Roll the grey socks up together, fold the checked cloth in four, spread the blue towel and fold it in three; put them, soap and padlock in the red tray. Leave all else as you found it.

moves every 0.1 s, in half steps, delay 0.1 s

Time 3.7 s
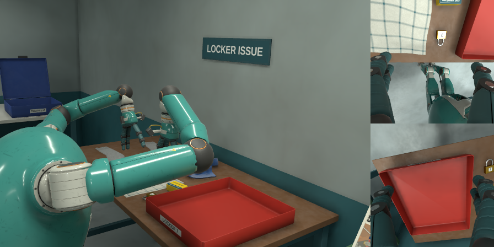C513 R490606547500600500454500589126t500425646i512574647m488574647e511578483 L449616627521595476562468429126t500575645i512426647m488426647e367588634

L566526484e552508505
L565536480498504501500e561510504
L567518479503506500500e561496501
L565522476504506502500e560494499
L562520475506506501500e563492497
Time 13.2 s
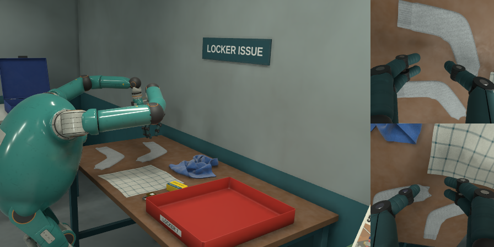C513 R460623706500600499440499420040t500471645i512527646m488527646e467581635 L436623780515598510559499419039t500529646i512473647m488473647e353568781

B505524502
B505522503
B504520502
B504519502
B503517502
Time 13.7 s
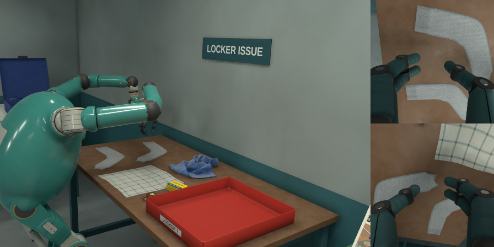C513 R455623719500600499441499419040t500471645i512527646m488527646e462581648 L430623793515598510560499420039t500529646i512473647m488473647e347568793

B503515502
B503513501
B503511501
B502509501
B501507501
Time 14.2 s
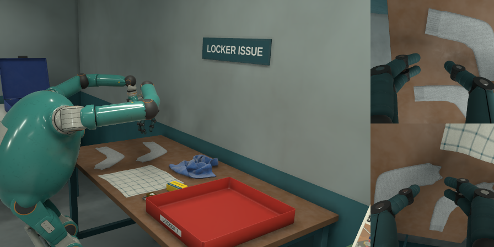C513 R451623728500600499441499419040t500471645i512527646m488527646e459581656 L426623801515598510560499420039t500529646i512473647m488473647e343568800

B501506500
hold
B500502500
hold
hold
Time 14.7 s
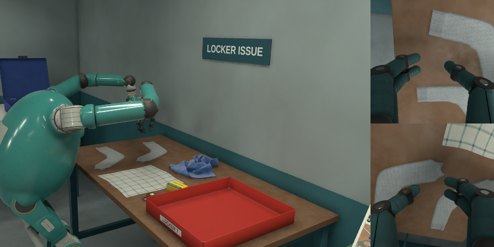C513 R450623730500600499441499419040t500471645i512527646m488527646e458581659 L425623803515598510560499420039t500529646i512473647m488473647e342568803

hold
hold
R495534504500492500500 L529534508504506499500
R488568507498486501500 L559568518509514496500
R487586510498482501500 L571586521510516497500
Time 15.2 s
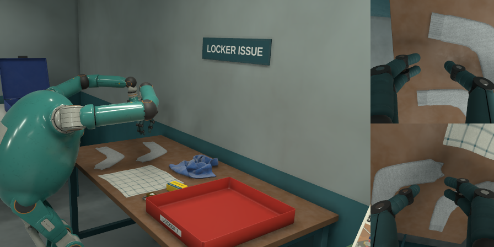C513 R449628731500600499444499417040t500471645i512528646m488528646e458582659 L428628805515598512558501418039t500529646i512473647m488473647e344569802

R489582509498482501500 L570582522512516496500
R486580508498482501500 L567580519512516496500
R485576507498484501500 L565574518512516496500
R492548503500490500500 L541548511508510497500
L514516505
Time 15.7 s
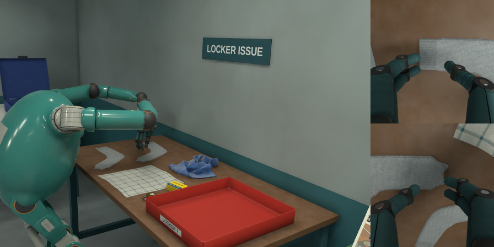C513 R446650733499600497458497409040t500471645i512528646m488528646e457594661 L446649810520596519545508411039t500529646i512473647m488473647e360582796

hold
hold
R500506500 L500506500
R500532500 L500532500
R498558501 L500558500502500499500
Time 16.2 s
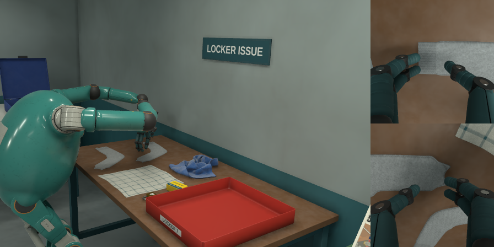C513 R446651733499600498458498409040t500471645i512528646m488528646e457596661 L447651811521596519545508411039t500529646i512473647m488473647e361584796

R498562501501500502500 L500566500
R500554500 L502556499
R500538500 L500538500499500498500
R500524500 L499524498
R499516498 L497518500t500501500
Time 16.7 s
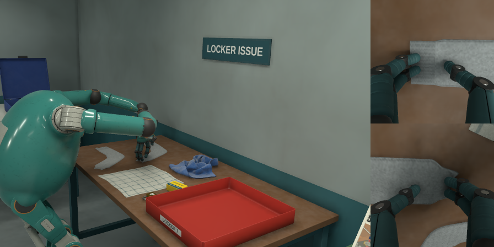C513 R446664733499600498458498409039t500472645i512528646m488528646e456603661 L447664810522596519545508411038t500528645i512473647m488473647e362591795

Rt500499501 L498516501
R499512498 L498514501t500502501
R500510500i500501501m500501501 L497512502t500503501
R500508500t500499502
L497510502
R499508498t500498502 Lt500503501
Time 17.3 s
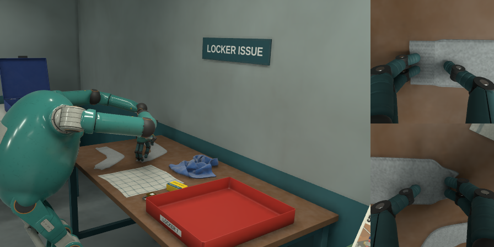C513 R446664733499600499458499409039t500472645i512528647m488528647e456603661 L447664810523595519545507411038t500528645i512473647m488472646e362591795

Rt500503501i500496500m500496500 L498508501t500498501i500504500m500504500
R500508500t500505500i500495500m500495500 L499508498t500497501i500505500
R501508502t500506500i500495500m500494500 L500510497t500496500i500505500m500504500
R502508503t500506500i500495500m500495500 L500510497t500496500i500505500m500504500
R502508503t500506500i500495500m500495500 L499508496t500496500i500505500m500504500
R502508503t500506500i500495500m500494500 L499508496i500505500m500504500
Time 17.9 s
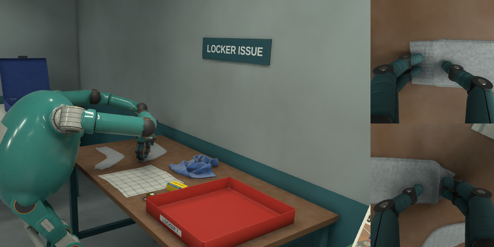C513 R446664734499600499458499409028t500477646i512523647m488522647e456603661 L448664810523595519545507411030t500524645i512478647m488476646e362591795

R502508503t500505500i500495500m500495500 L502508496t500497501i500505500m500504501
R502508503t500505500i500495500m500495500 L501510494t500497501i500505500m500504501
R502508503t500505500i500495500m500495500 L501510494t500496500i500505500m500504500
R502508503t500504500i500495500m500495500 L502510496t500496500i500505500m500505500
R502508503t500504500i500495500m500495500 L502510496t500496500i500505500m500505500
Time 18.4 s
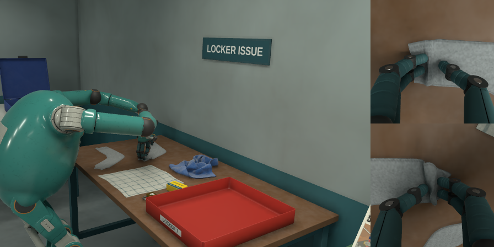C513 R446664735499600499458499409013t500485645i512516647m488515647e455603663 L448664808522595520545508411019t500519645i512485647m488481646e363591795

R504508505t500504501i500495500m500495500 L502510493t500496500i500505500
R504508505t500504501i500495500m500495500 L502510493t500496500i500505500m500504500
R502508503t500504501i500495500m500495500 L502510493t500496501i500505500m500504501
R502508503t500504500i500495500m500495500 L502510493t500496501i500505500
R504508505t500501500i500494500m500494500 L502510493t500495500i500505500m500504501
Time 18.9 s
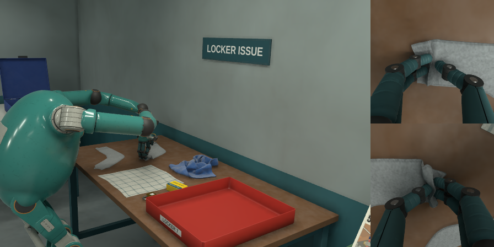C513 R447664737499600499458498409000t500492646i512509647m488509647e455603664 L449664807522595520545508411006t500512645i512492647m488486646e363591794

R504510505i500494499m500498499 L502510493t500494500i500506500m500499500
R502510503i500493499 Lt500494500
R501508502t500508497i500494497m500493497 Lt500494499
Rt500519490i500485492m500483492 Lt500497499
Rt500529482i500477487m500475487 Lt500488493i500512494m500510497
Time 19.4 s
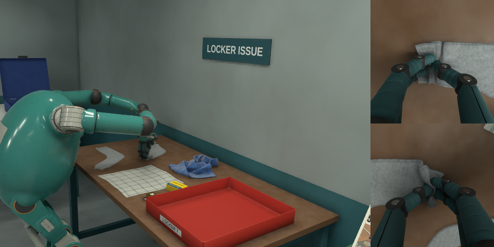C513 R447664737499600498458498409000t500492646i512506648m488508647e454603665 L449664806522596520545508411000t500506646i512497648m488485646e364591794

Rt500531479i500475485m500474485 Lt500477486i500521489m500519493
Rt500530480 Lt500472480i500525484m500524489
hold
hold
Li500521486
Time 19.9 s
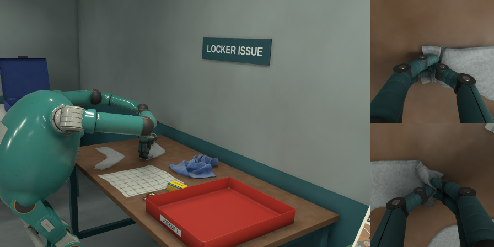C513 R447664738499600498459498409000t500494645i512505647m488506647e454603665 L449664806522596520545508411000t500502644i512502645m488489645e364591794

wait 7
R499498498 L498500497
R493460490 L488460491
R488414484 L478416484
R482392476 L470392478t500475482i500519488
R474402469 L460402470
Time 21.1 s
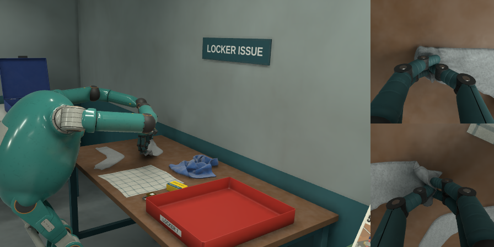C513 R446652735499600498458498409000t500494645i512505647m488506647e456599663 L446652804522596520545508411000t500501643i512504644m488489645e361586796

R467428460498494501500 L447426460493494508500
R457450447500488500500 L433450448485488514500
R450466438500484500500e514480459 L420468438481484517500
R444474434500484500500 L414474435481484517500
R442480434500484500500 L412478434482484519500
